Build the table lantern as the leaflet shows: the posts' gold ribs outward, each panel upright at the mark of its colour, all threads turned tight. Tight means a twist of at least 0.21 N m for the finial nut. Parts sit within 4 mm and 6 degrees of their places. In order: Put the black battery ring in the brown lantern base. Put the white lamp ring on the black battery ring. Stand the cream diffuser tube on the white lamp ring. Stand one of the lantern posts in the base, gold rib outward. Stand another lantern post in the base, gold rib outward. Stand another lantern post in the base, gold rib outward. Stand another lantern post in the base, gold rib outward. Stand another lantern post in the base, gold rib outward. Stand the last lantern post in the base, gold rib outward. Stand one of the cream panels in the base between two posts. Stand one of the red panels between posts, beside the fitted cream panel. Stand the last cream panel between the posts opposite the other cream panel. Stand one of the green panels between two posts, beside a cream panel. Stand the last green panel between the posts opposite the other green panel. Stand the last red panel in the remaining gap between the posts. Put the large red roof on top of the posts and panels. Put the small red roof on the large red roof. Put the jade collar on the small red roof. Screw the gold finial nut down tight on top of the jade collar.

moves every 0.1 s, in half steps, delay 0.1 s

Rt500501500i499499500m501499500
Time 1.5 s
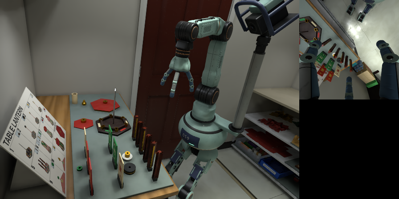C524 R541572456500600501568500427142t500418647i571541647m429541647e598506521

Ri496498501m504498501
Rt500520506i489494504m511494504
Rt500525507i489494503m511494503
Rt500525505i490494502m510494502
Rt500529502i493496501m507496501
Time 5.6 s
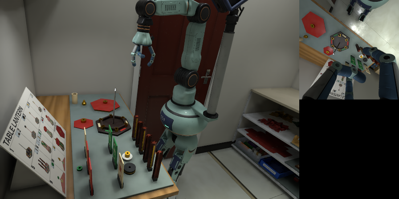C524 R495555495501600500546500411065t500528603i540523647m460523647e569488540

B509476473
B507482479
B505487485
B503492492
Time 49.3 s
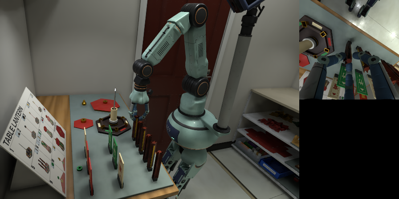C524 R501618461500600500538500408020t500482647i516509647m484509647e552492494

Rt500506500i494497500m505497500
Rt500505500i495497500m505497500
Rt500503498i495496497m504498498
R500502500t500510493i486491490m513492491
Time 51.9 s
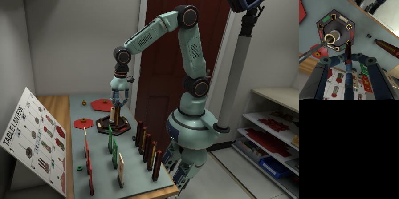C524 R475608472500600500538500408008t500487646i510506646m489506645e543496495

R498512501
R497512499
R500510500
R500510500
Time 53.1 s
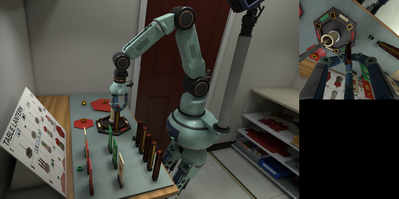C524 R475615472500600501540501408008t500487646i510506646m489506645e539498494

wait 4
Rt500515492i484487488m516490489
Rt500506497i494495496m506496496
Rt500499500i501500500m499500500
R501498502t500497500i502501500m498501500
R501480502t500495500i504502500m496502500
R503462498500504500500t500492500i508504500m493504500
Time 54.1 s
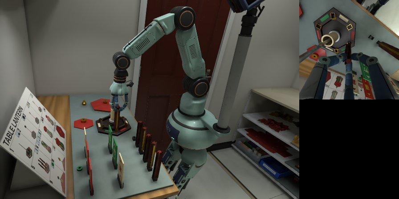C524 R475614473500600501540501408013t500484646i512507646m487507646e539497494

R522456482500522500500
R543462466500542500500m496503501
R560482453500558500500t500499500
R570502446499568498500
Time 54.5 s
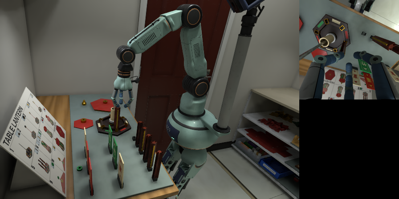C524 R481605468500600501518501402028t500477646i519511646m481511646e546494495

R574512444499572498500
R572512445497572499500
R562510452497564499500
R554508459499554498500
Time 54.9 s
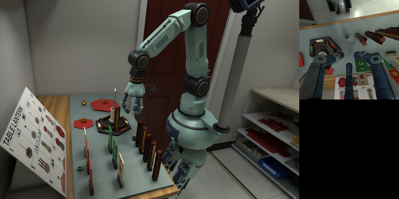C524 R497608456500600501465501406029t500477646i519511646m481511646e553492494

R539506471499538498500
R527506479497528499500
R518504487497518499500
R512502493499510498500
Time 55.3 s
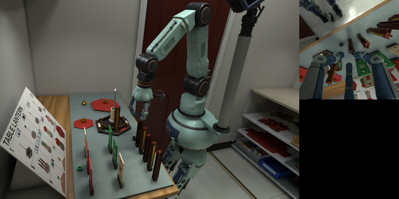C524 R505609450500600500441500419029t500477646i519511646m481511646e556491493

R505500497
R501500497500502500500
hold
R500500500
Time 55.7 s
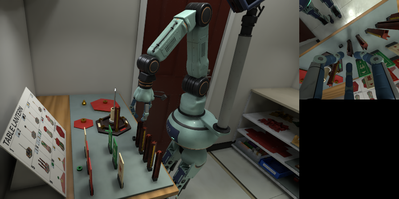C524 R506609449500600500438500421029t500477646i519511646m481511646e557491493

R500502500
R500516500
R500532500
R498536501
R498530501
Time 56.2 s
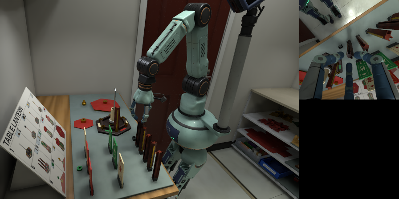C524 R506613449500600500438500421029t500477646i519511646m481511646e555492492

R500522500500502500500
R500514500
R500508500
hold
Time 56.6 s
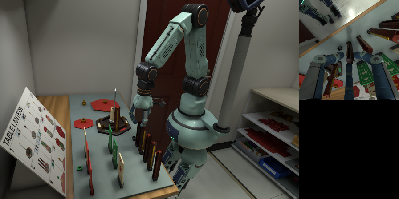C524 R506618449500600500438501422029t500477646i519511646m481511646e552493489

hold
hold
Rt500504500i496498500m504498500
hold
Rt500504500i496498500m504497500
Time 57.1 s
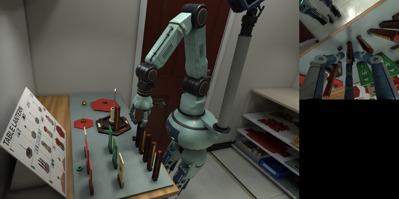C524 R506618449500600500438500422025t500479646i518510646m482510647e552494489

Rt500504500i496498500m504497500
Rt500504500i496498500m504497500
Rt500504500i496498500m505498500
Rt500504500i496498500m505498500
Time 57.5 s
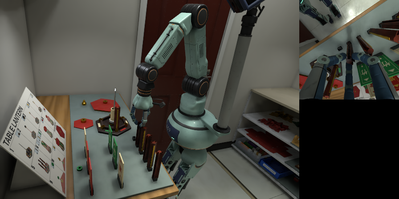C524 R506618449500600500438500422015t500484646i513508647m487507647e552494489

Rt500504500i500499500m501500500
Rt500503499i495497497m506497497
Rt500509495i485492491m515491491
Rt500516490i477487484m522487484
Rt500517490i476487484m523487483
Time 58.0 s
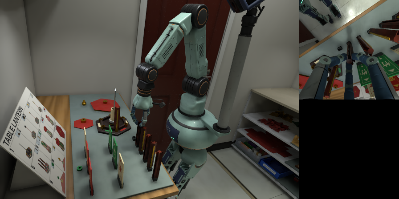C524 R506618449500600500438500422009t500487646i512507646m490506646e552494489

R500490500
R500472500
R494456513500506500500
R483450537500518500500
